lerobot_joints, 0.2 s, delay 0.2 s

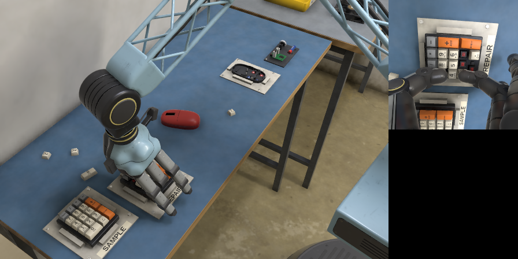R joints 0 51 61 103 -54 69 -106, 553 398 38, 1 -17 -99, -99 -16 2, 17, tips 0 -22 158, 30 103 172, 0 19 160, -30 102 174. Torso joints 433. Base. Camera 83 747 780, 47 -53 -71, -74 -67 1
{"j1.pos": -0.5, "j2.pos": 51.1, "j3.pos": 61.3, "j4.pos": 102.7, "j5.pos": -54.3, "j6.pos": 69.5, "j7.pos": -106.0, "grip.pos": 11, "thumb_x.pos": 0.0, "thumb_y.pos": -22.0, "thumb_z.pos": 157.9, "index_x.pos": 30.3, "index_y.pos": 102.9, "index_z.pos": 172.4, "middle_x.pos": 0.0, "middle_y.pos": 18.5, "middle_z.pos": 160.2, "ring_x.pos": -30.3, "ring_y.pos": 102.0, "ring_z.pos": 174.0, "t1.pos": 432.9, "forward.pos": 0.0, "left.pos": 0.0, "turn_left.pos": 0.0}

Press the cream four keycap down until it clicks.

{"j1.pos": -0.9, "j2.pos": 50.8, "j3.pos": 61.4, "j4.pos": 102.0, "j5.pos": -53.3, "j6.pos": 71.1, "j7.pos": -106.5, "grip.pos": 12, "thumb_x.pos": 0.0, "thumb_y.pos": -22.3, "thumb_z.pos": 157.9, "index_x.pos": 30.3, "index_y.pos": 109.9, "index_z.pos": 168.4, "middle_x.pos": 0.0, "middle_y.pos": 19.6, "middle_z.pos": 160.2, "ring_x.pos": -30.3, "ring_y.pos": 111.4, "ring_z.pos": 167.8, "t1.pos": 432.9, "forward.pos": 0.0, "left.pos": 0.0, "turn_left.pos": 0.0}
